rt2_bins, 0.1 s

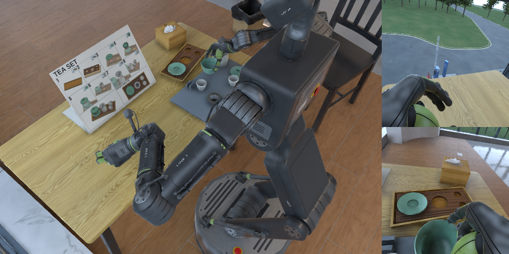R 465 -274 102, 17 38 -91, 90 -43 -1, 55, tips 15 -1 125, 15 93 126, 6 45 63, -10 41 56, -22 41 51. L 441 402 155, 71 -4 -70, -6 -100 0, 31, tips 15 -24 124, 24 -70 125, 6 -70 125, -10 -40 66, -21 -39 60. Base. Camera -215 751 1158, 38 -49 -78, -78 -62 1

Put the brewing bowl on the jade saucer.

0 143 134 129 128 128 115 149 128 128 128 128 128 128 128 128 128 128 128 128 128 128 128 128 128 128 128 128 128 173 128 128 128 128 128 128 128 128 128 128 128 128 128 128 128 128 128 128
